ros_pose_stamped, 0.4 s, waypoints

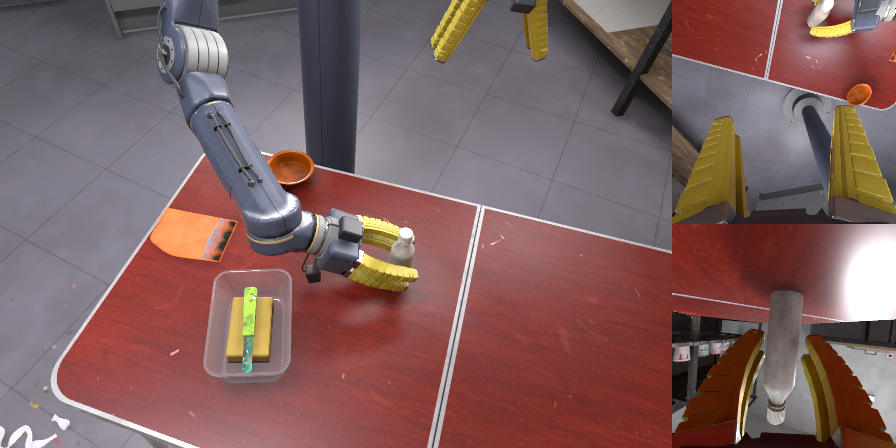R 641 147 67, 0 91 -42, -100 0 0, 51. L 470 240 353, 0 0 -100, 7 -100 0, 110. Camera 1117 35 778, -61 -1 -79, -2 100 0
right_pose: {position: {x: 0.6405, y: 0.1469, z: 0.0670}, orientation: {x: -0.598, y: 0.596, z: 0.380, w: 0.379}}
right_gripper: {position: 0.0507}
left_pose: {position: {x: 0.4700, y: 0.2401, z: 0.3526}, orientation: {x: 0.999, y: 0.033, z: 0.000, w: 0.001}}
left_gripper: {position: 0.1101}

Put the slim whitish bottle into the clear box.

right_pose: {position: {x: 0.6406, y: 0.1469, z: 0.0670}, orientation: {x: -0.597, y: 0.596, z: 0.380, w: 0.379}}
right_gripper: {position: 0.0258}
